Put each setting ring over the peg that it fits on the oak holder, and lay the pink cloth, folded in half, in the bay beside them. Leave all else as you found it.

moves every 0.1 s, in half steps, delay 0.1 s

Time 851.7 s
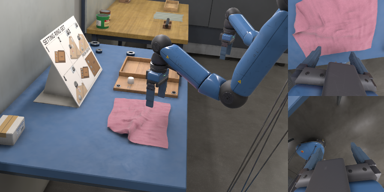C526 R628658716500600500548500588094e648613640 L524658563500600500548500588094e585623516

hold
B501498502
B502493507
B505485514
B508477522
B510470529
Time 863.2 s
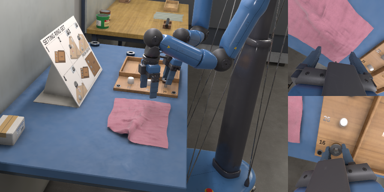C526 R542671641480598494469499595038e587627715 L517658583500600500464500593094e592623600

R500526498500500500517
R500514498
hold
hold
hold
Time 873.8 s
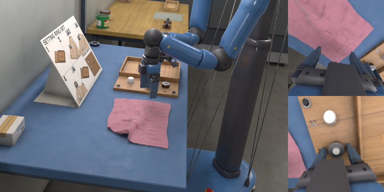C526 R521675643480598502513501599067e582628705 L517658583500600500464500593094e592623600

R499434504
R493428513502500500500
R478446540502502502500
R462472570501504504503
R452490588503504505500
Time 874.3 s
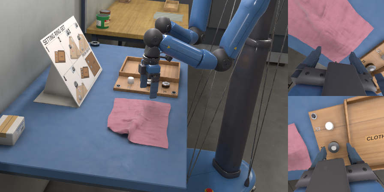C526 R518659649479598502514501599067e580628704 L517658583500600500464500593094e592623600

R447498591503504505500
R447502593503506505500
R447504593503506505500
R447502593503504505500
R447502593503504507500
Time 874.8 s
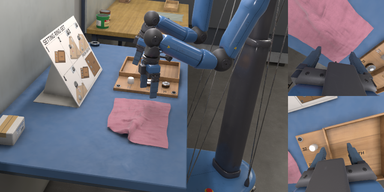C526 R505659672476597505518500598070e584628707 L517658583500600500464500593094e592623600

R447502593503506507500
R447502593503506505504
R447502593503506505500
R447502593503504507500
R447502593503504507500
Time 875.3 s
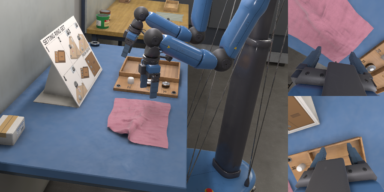C526 R488659701471595508523499597074e581628706 L517658583500600500464500593094e592623600

R447500593503506505500
R447502593503506505500
R445502593503504507503
R445502593501504506500
R447502593501506504500
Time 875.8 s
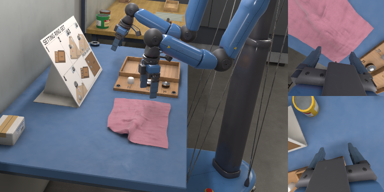C526 R474659727467594510527499596077e570627708 L517658583500600500464500593094e592623600

R447502593503506505500
R447500593503504507500
R447500593503504507500
R447500593501506504503
R445500593501506504500
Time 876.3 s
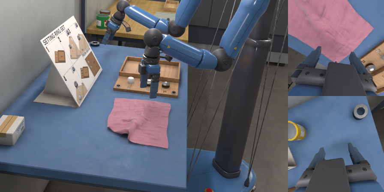C526 R461660751463592513531499595077e556623716 L517658583500600500464500593094e592623600

R445502593503504507505
R447502591503504507500
R447502591501506506500
R447508589501506506500
R453518580501504504500
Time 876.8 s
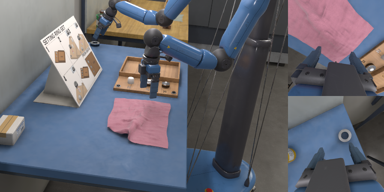C526 R444661779459590516536500593082e540614730 L517658583500600500464500593094e592623600

R469530555501502504500
R482536529
R492526509
hold
hold
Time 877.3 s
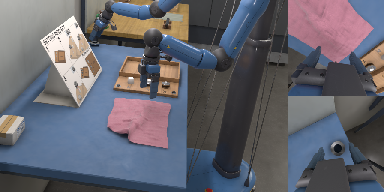C526 R438668790458589517537500593082e531604739 L517658583500600500464500593094e592623600

hold
R502514502
R503528505500502500500
R503536505
R502536502
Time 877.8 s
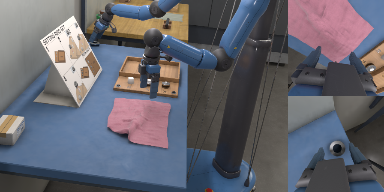C526 R439671790458589517538500593082e530604739 L517658583500600500464500593094e592623600

R502532500
R502526500
R500516500
hold
R500498500500500498500
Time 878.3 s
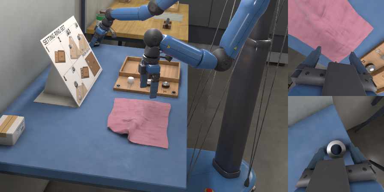C526 R439679790458589517538500593082e528601740 L517658583500600500464500593094e592623600

R502498500500500498465
hold
hold
hold
hold
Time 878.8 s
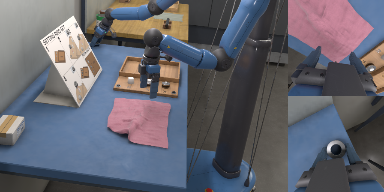C526 R439679790458589518538500593062e528601740 L517658583500600500464500593094e592623600

hold
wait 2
R500478500
R500454498
R501430496
R507422485
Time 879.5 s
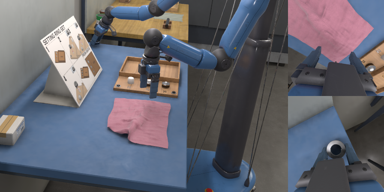C526 R439676790459589517538500593058e530603739 L517658583500600500464500593094e592623600

R519436457500498502500
R531460429500496500500
R536482413500494500500
R537494405500494500500
R540500404500494500500
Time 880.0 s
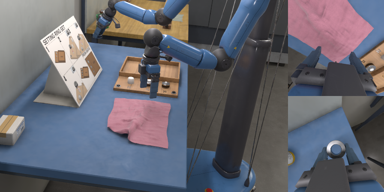C526 R445661776458589516535500593058e540614729 L517658583500600500464500593094e592623600

R539500406500494500500
R539500406498494500500
R537498405498494500500
R538498403500494502500
R540500404500494502500
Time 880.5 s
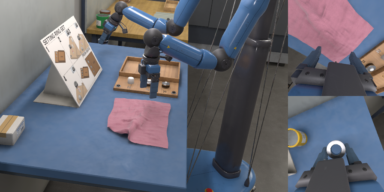C526 R455661750457589514531500595058e555623716 L517658583500600500464500593094e592623600

R540500404500494500500
R539500406500494500500
R539500406498494500500
R539500406498494500500
R539498406500494500500
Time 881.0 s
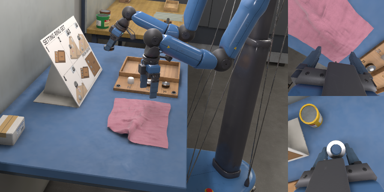C526 R465661726456589512526500597058e569627708 L517658583500600500464500593094e592623600

R539498408500494500500
R539500406498494500500
R539500406498494502500
R539498406500494502500
R539498406500494500500
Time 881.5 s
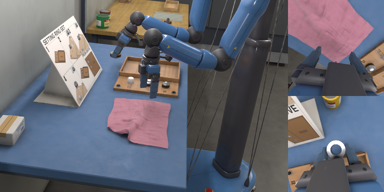C526 R476661700456589509521500598058e580628706 L517658583500600500464500593094e592623600

R539500406500494500500
R537500405498494500500
R537498407498494500500
R536498413500494500500
R530498431
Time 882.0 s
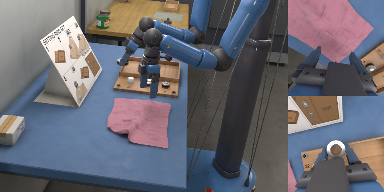C526 R488662671455589507515500599058e582628706 L517658583500600500464500593094e592623600

R520498451498498500500
R509500473498498500500
R504498493
hold
hold
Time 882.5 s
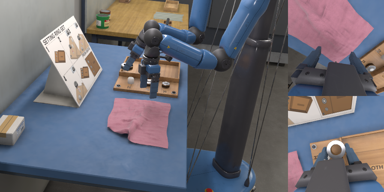C526 R493662660455589505513501599058e580628705 L517658583500600500464500593094e592623600

R507500483
R515502466
R519504455
R520506449
R517512454
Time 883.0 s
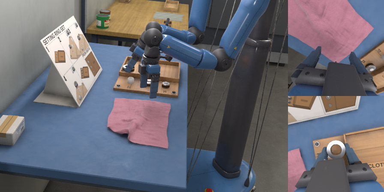C526 R495662655455589505513501599058e579628703 L517658583500600500464500593094e592623600

R514520468
R507526485
R503526496
R502524500
R500524500
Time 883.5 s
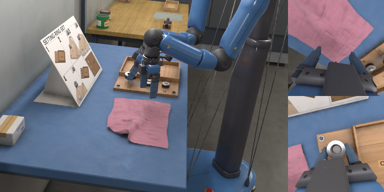C526 R498669646455589505513500599058e578628701 L517658583500600500464500593094e592623600

R500524500
R500522500500500502517
hold
R498502500
hold
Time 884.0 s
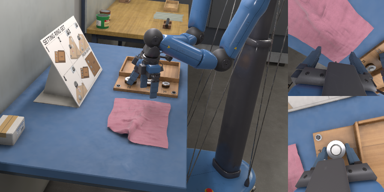C526 R498675646454589505513501599066e579628702 L517658583500600500464500593094e592623600

hold
hold
R502490500503494495500
R502480500504490491500
R500472500505486487500
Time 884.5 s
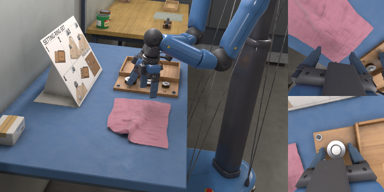C526 R498673646457590505510499600075e578628702 L517658583500600500464500593094e592623600

R498470500505482483494
R498470500505480483500
R500476500505480483489
R500478500505480483500
R500478500505480483487
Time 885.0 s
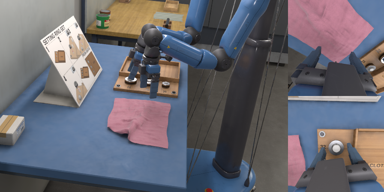C526 R498667646469595503493495600071e573627698 L517658583500600500464500593094e592623600

R500478500504480480500
R500480500504480482497
R500482500501482484500
R500486500500486488500
R500492500501492494500
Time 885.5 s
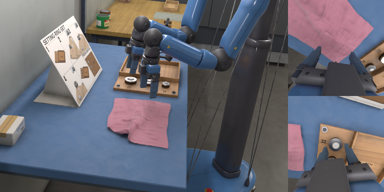C526 R498660646486599501472495596055e566625693 L517658583500600500464500593094e592623600

hold
hold
hold
B500501499
B499504496
B498509493
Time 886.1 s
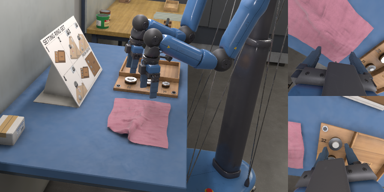C526 R498660646488599502470495595055e565625692 L517658583500600500464500593094e592623599

B498515489
B498520485
R503498496 B497525481
B496529478
B495532475
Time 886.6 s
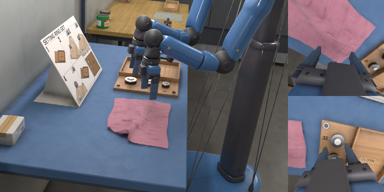C526 R502660644488599502476495597055e571625687 L518658580500600500469500595094e593623593

B495536471
B495540468
B495544466
B494547464
B494549462
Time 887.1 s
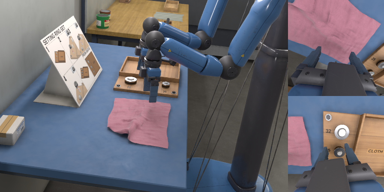C526 R511660639488599504488495599055e584625674 L519658573500600500481500598094e595623578

B494552459
B494554458
B493555457
B493556456
B493557455
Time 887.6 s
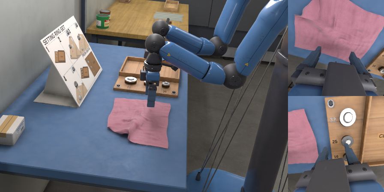C526 R521660630489599506504495600055e599625653 L518658564500600500497500600094e595623556

B493558455
B494558455
B494557455
B493556456
B493554458
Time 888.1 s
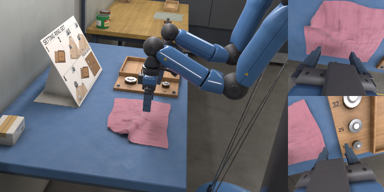C526 R530660619490599508520495598055e611625628 L517658555500600500513500599094e590623533

B494553459
B494550461
B494548462
B494545464
B495542467
